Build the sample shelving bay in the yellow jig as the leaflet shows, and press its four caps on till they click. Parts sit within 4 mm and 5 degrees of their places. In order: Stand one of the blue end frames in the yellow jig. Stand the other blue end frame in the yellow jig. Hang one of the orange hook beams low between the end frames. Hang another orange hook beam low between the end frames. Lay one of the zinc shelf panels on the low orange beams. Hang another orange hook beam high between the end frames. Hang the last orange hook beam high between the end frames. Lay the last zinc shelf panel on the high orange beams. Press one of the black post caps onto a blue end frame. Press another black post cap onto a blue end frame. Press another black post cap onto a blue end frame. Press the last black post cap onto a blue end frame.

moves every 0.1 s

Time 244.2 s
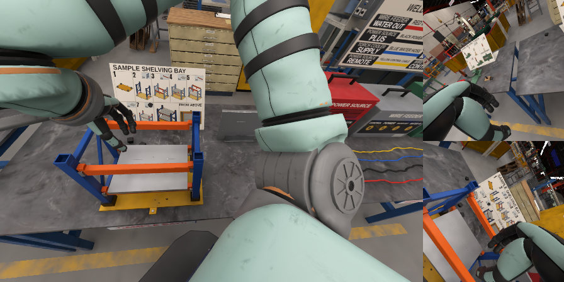C549 R466561304523597495487508599034t513516604i518562605m503563605e514495329 L365564218507599509573501431034t513484604i518438605m503437605e411540133 E451545

R502481501e504477493 L502481500e504470499
R502482500e503476492 L502481499e504468499
R501484500e502477492 L501483500e504467500
R500489501e500481494 L501489501500500500500e503470501
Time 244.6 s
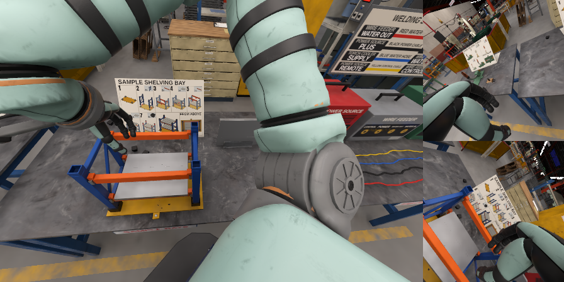C548 R462564307522597495487508599034t513516604i518562605m503563605e512495329 L361567221507599509573501431034t513484604i518438605m503437605e409536136 E451545

Re499490497 L501496501
R501499501
R501500501
hold
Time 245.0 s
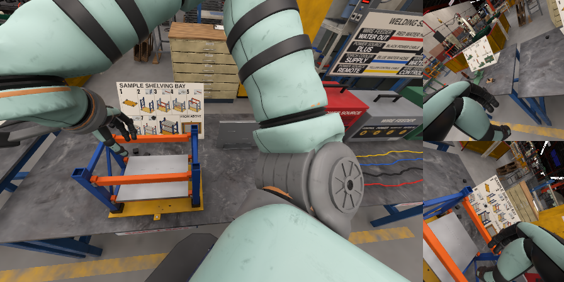C548 R461566308523597495487508599034t513516604i518562605m503563605e511494328 L361569221508599509573500431034t513484604i518438605m503437605e409534137 E451545

hold
R507499507499500502500t500496500i499504500m500504500
R513501518498500503500t500495500i499505500m500505500
R520503530498501504500
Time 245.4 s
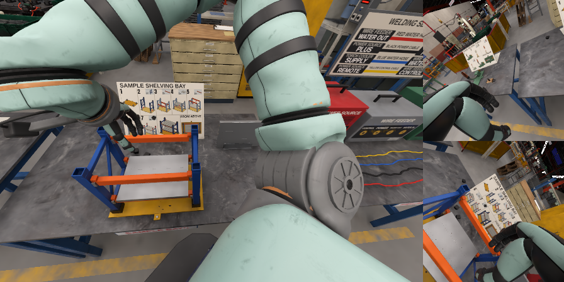C548 R464566313519598493486510599041t513512604i517566605m503567605e516495332 L361569222508599509573501431034t513484604i518438605m503437605e409534137 E451545

R526506539498501504500
R530507543499501504500
R531507542500501504500
R531508541500501503500
